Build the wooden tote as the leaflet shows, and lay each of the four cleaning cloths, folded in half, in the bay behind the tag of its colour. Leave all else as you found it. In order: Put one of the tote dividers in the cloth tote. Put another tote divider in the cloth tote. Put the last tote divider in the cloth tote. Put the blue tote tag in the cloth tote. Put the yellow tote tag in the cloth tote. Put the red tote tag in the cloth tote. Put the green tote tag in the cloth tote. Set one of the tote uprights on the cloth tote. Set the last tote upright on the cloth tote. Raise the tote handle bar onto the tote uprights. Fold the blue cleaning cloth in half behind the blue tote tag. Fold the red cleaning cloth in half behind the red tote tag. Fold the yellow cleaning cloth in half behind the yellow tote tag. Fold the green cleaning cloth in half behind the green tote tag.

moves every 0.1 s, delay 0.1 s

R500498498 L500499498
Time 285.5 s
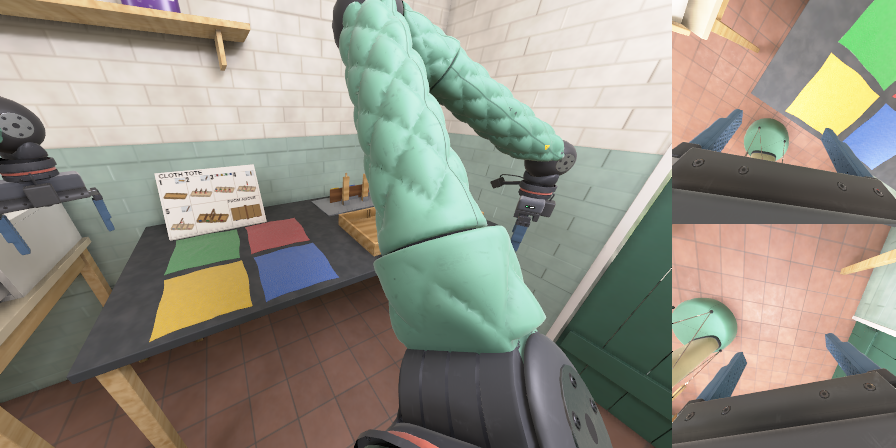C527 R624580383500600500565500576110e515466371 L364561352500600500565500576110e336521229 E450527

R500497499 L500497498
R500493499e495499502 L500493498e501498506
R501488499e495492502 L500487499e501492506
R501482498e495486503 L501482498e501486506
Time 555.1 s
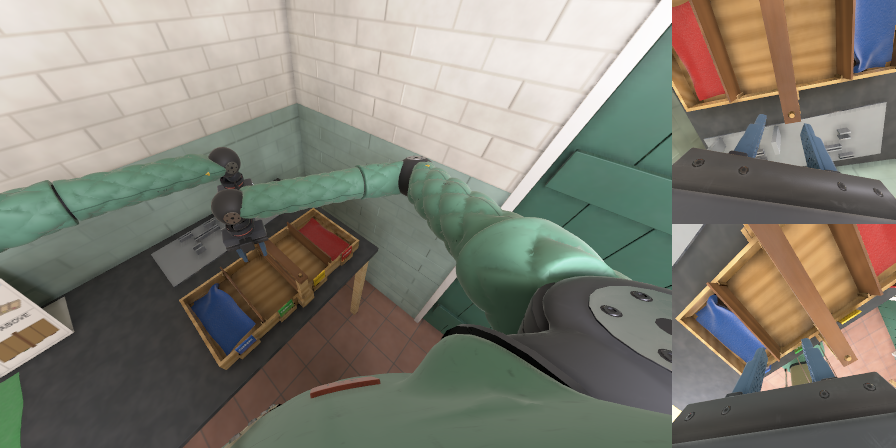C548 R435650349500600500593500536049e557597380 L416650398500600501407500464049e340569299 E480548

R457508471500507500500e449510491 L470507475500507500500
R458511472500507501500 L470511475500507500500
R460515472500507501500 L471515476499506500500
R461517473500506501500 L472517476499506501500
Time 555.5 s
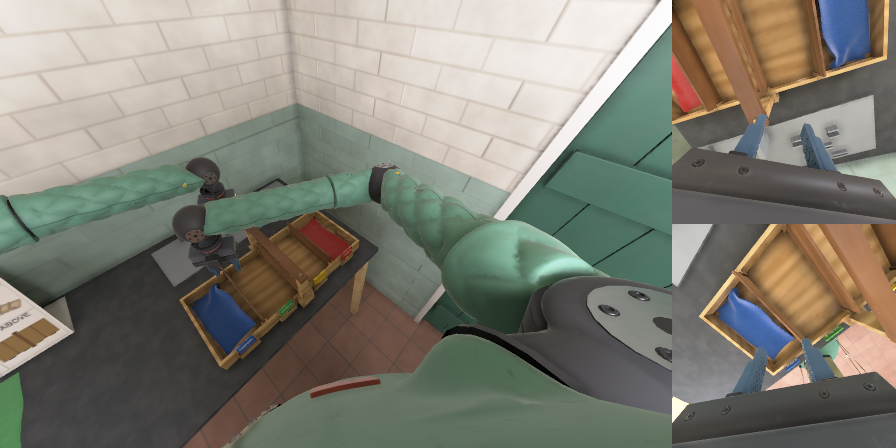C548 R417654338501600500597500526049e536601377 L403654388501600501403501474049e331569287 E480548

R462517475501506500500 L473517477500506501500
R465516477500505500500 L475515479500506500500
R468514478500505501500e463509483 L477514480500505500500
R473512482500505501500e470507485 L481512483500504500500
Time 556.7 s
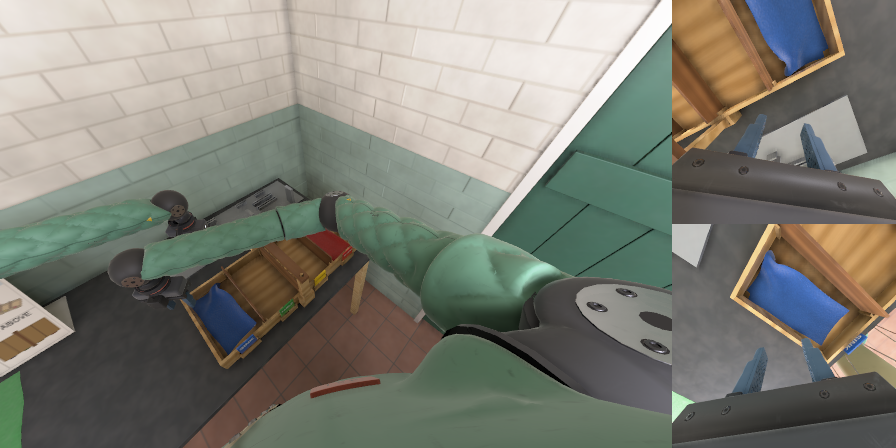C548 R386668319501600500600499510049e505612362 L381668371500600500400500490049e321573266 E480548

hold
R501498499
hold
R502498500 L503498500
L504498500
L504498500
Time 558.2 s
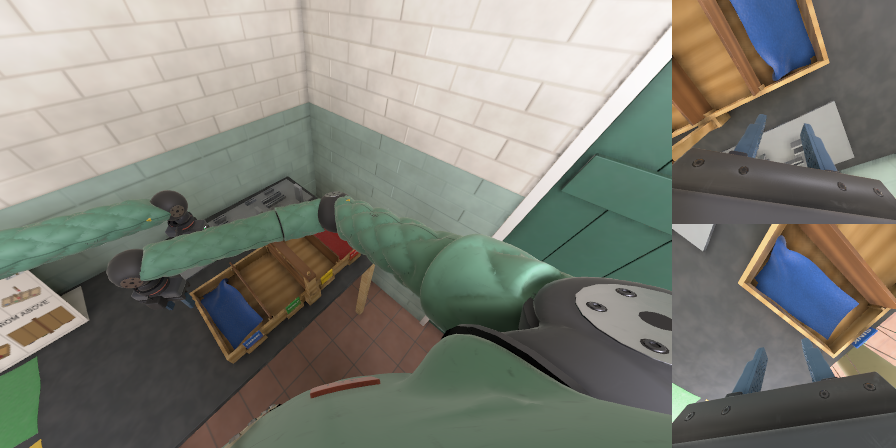C549 R385668318500600499600500510049e502612360 L380668370500600500400500490049e319573264 E480548

B496525566
B495527573
B494528578
B494530580
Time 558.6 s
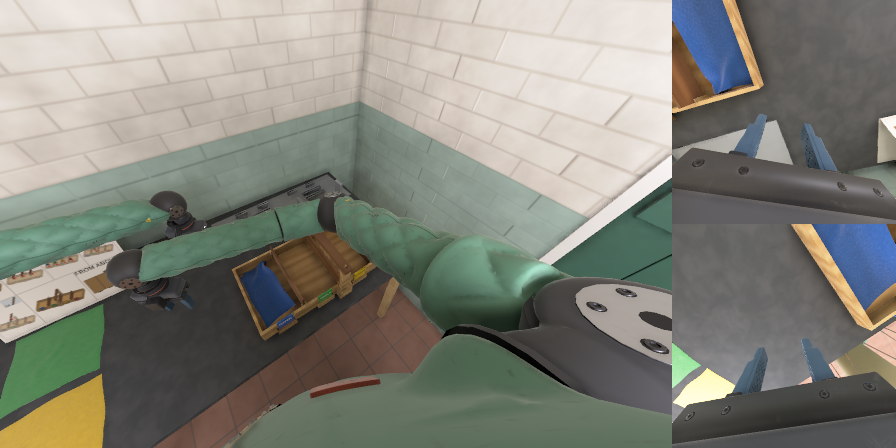C548 R385668318501600500600499510049e504612361 L381668370500600500400500490049e321573265 E480548

B495530581
B494530581
B494529578
B495527571
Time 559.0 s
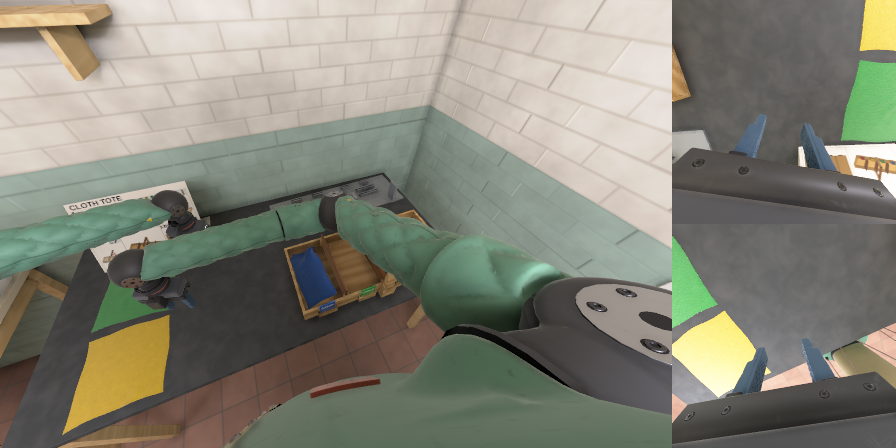C548 R386668318501600500600499510049e505612362 L382668370500600500400500490049e321573266 E480548

B496524564
B497520554
B497516544
B498511531
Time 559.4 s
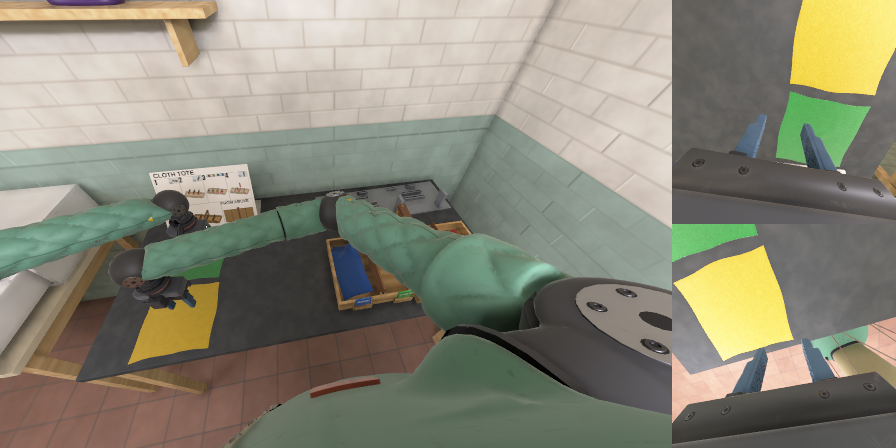C548 R387668319501600500600499510049e506613363 L382668371500600500400501490049e323573267 E480548

B499507518
hold
hold
hold
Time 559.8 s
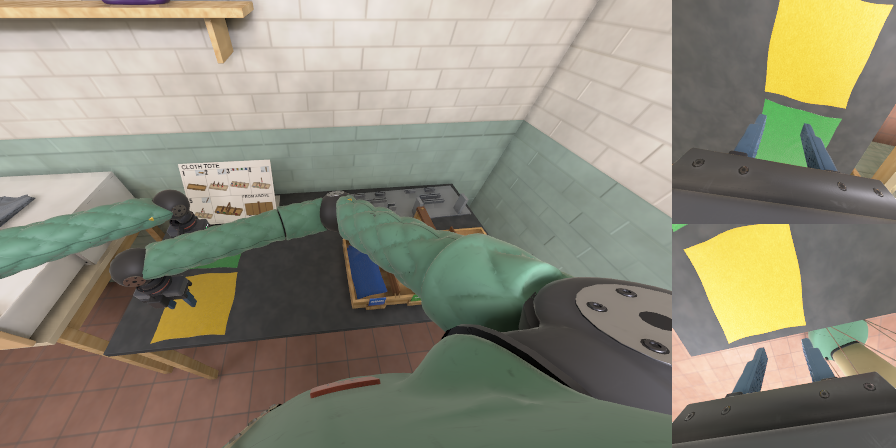C548 R387668320501600500600499510049e506613363 L382668371500600500400500490049e322573268 E480548

hold
hold
R500499498 L500498498 B500500500
hold
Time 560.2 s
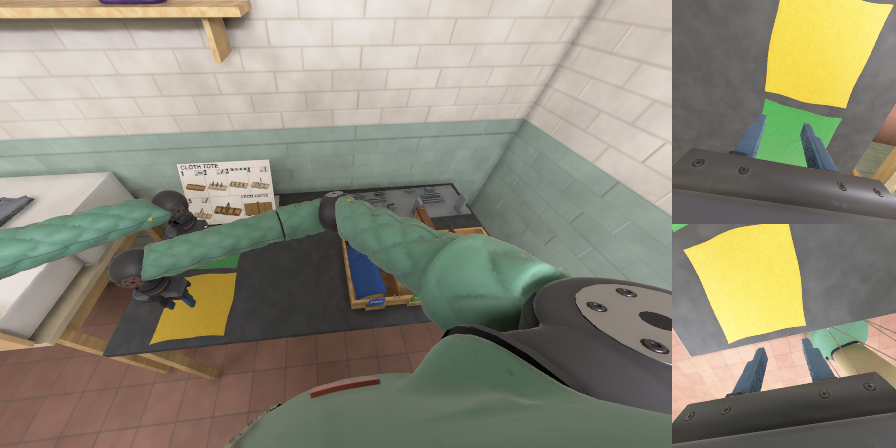C548 R386668319500600500600500510049e504613362 L381668371500600500400500490049e321573266 E480548

R502498500
hold
hold
R500502499 L500502499
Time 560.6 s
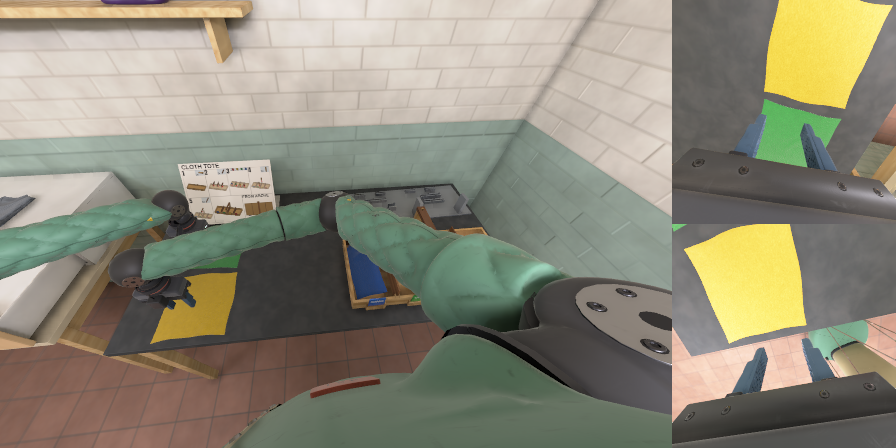C548 R386668319501600500600499510049e505613362 L382668371500600500400500490049e322573267 E480548

R498506498 L497506498
R495512496 L494512497
R494515496 L493515497
R492519497 L491519496
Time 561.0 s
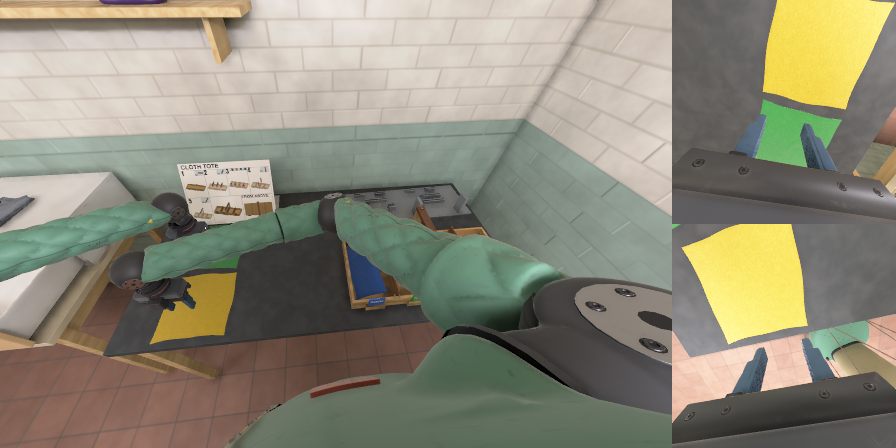C548 R385671318501600500600499510049e503614361 L380671370500600500400500490049e321574266 E480548

R491521497 L490522496
R490526496 L489527496
R488530494e485510484 L487531496
R487533495e483510483 L486532495
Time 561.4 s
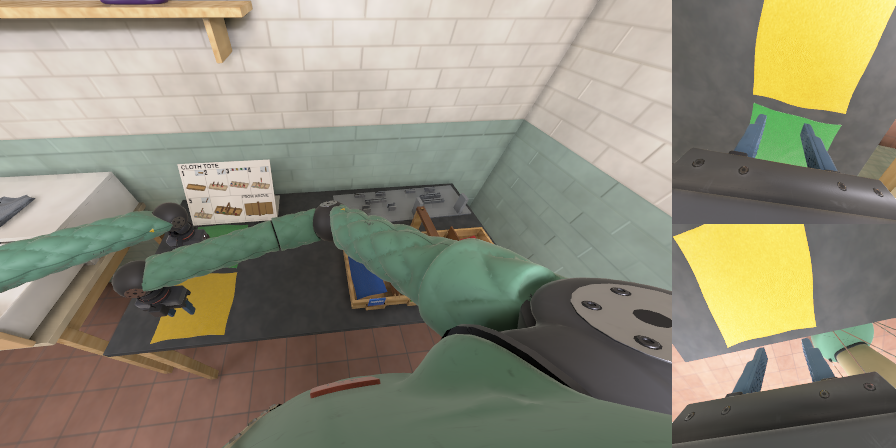C548 R381681317501600499600499510049e500618357 L376681369500600500400500490049e322578265 E480548

R486533495e483512481 L485533494
R486533494e483514479 L485532494
R487531495e484511480 L486531495
R490528496 L490528497
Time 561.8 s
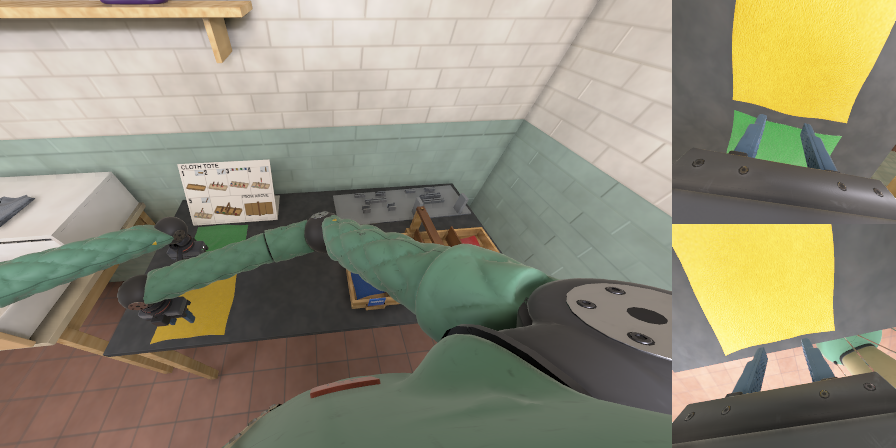C548 R375695316501600499600499510049e495623350 L369695367500600500400500490049e322583264 E480548

R494525498 L494525497
R497521498 L497521498
R499520498 L499519498500499501500
R501516500501500501500 L501516499e508511511
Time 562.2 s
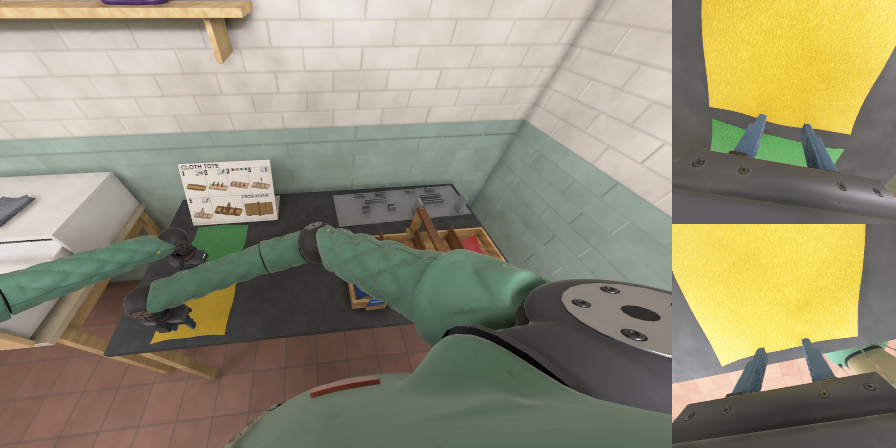C548 R371706314501600499600499510049e492627345 L366706367500600500400500490049e324589264 E480548

R501513500 L502513500e507509510
R501510500 L501510500e506508508
R501507499 L501507499
R501503499 L501503499
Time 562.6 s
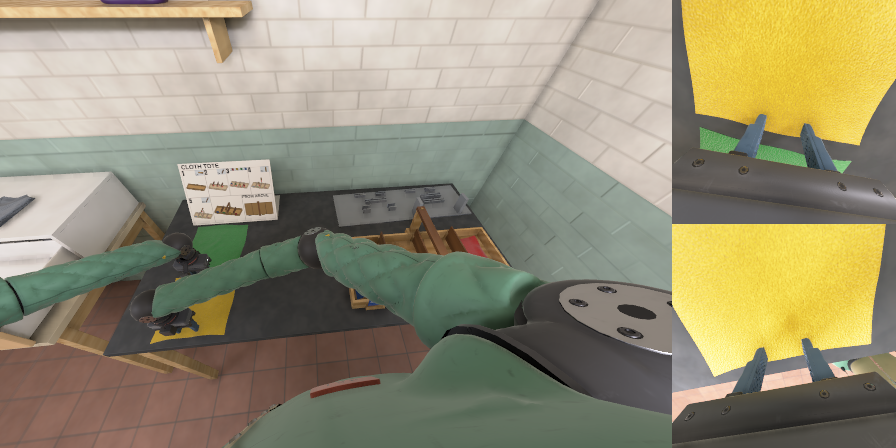C548 R371713315500600500600500510049e491629342 L365713367500600500401500490049e326591266 E480548

hold
hold
hold
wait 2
L500498499
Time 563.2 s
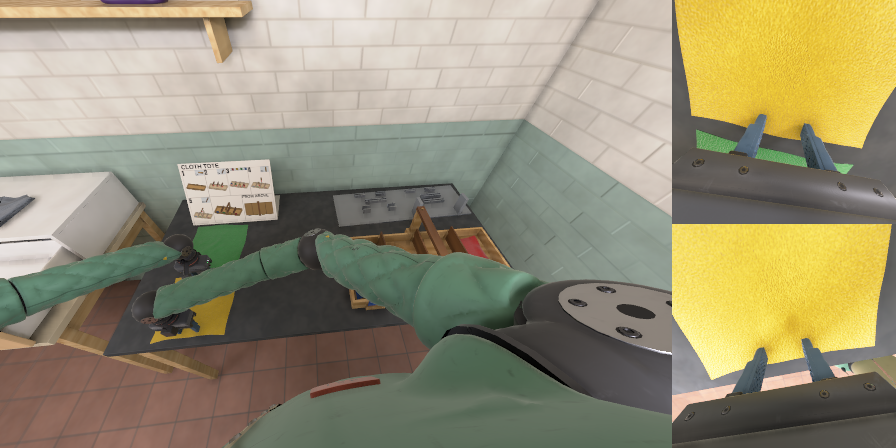C548 R371714315500600500600500510049e491630342 L365714367500600500401500490049e326591266 E480548

hold
hold
hold
R502499499
R502500499 L501500500
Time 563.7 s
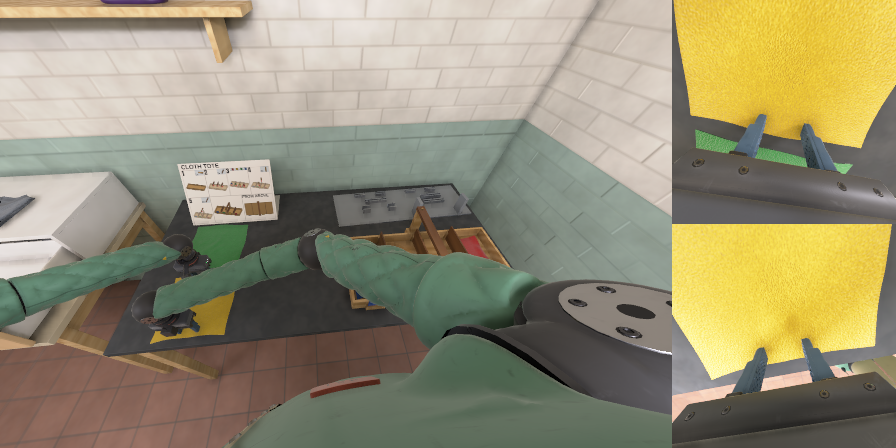C548 R371714315500600500600500510049e491630342 L365714367500600500401500490049e326591266 E480548

R501501499 L501501500
R501501499 L502502499
R501501499 L502501499
R501501500 L501501499
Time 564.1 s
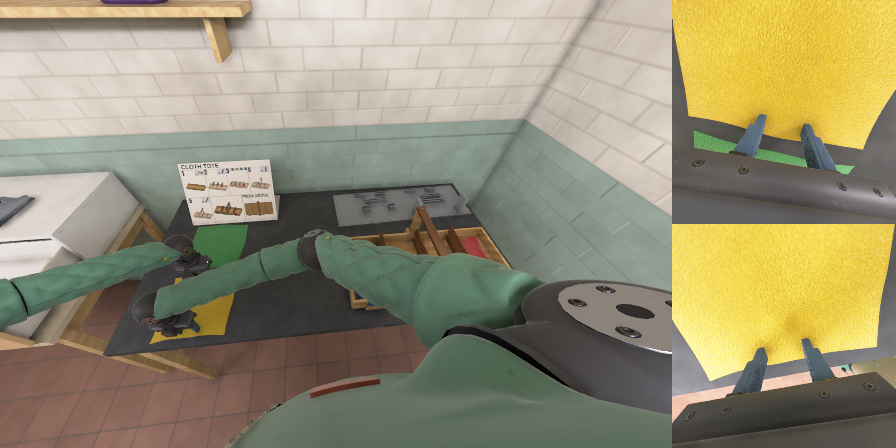C548 R371715314500600500600500510049e491630341 L365715367500600500401500490049e326592266 E480548

R501501500500500500496 L501501499500500500496
R501502500
L501502499
hold
